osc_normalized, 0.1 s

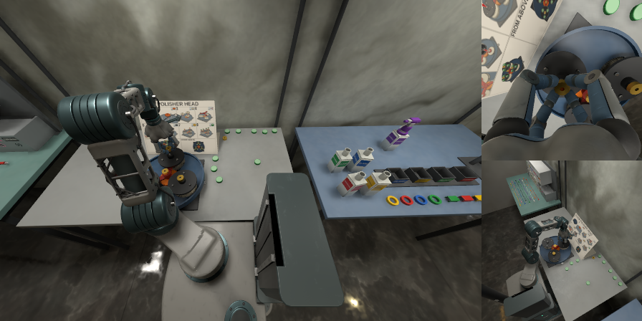R 294 -442 165, 0 0 -100, 16 99 0, 22, tips 0 -21 156, 22 0 157, 0 21 157, -20 0 157. Base. Head -90 52. Camera -59 88 743, 0 -62 -79, -100 0 0

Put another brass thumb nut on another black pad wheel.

[0.006, 0.001, -0.001, 0.000, 0.000, 0.000, 0.90, 0.000, 0.000, 0.000, 0.000, 0.000, 0.000, 0.000, 0.000, 0.000, 0.000, 0.000, 0.000, 0.000, 0.000, 0.000, 0.000, 0.000]
